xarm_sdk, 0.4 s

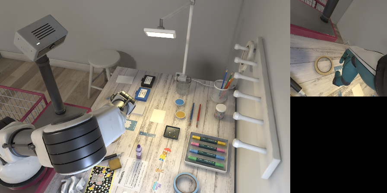R 514 207 106, 9 6 -99, -74 67 -3, 18, tips 17 24 106, 17 70 107, 6 43 74, -10 40 66. Camera 837 -423 900, -21 71 -68, 96 28 -1
arm.set_servo_cartesian([514.3, 207.5, 106.0, -178.5, 5.7, -131.9])
arm.set_gripper_position(159)
arm.move_thumb(16.7, 23.6, 106.4)
arm.move_index(16.9, 69.8, 107.5)
arm.move_middle(6.1, 43.3, 74.1)
arm.move_ring(-9.9, 40.4, 66.2)

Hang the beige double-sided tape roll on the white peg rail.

arm.set_servo_cartesian([438.9, 230.7, 62.2, -181.5, 0.8, -121.8])
arm.set_gripper_position(162)
arm.move_thumb(16.9, 23.1, 106.5)
arm.move_index(16.7, 69.7, 107.5)
arm.move_middle(6.1, 43.3, 74.2)
arm.move_ring(-9.9, 40.0, 65.7)
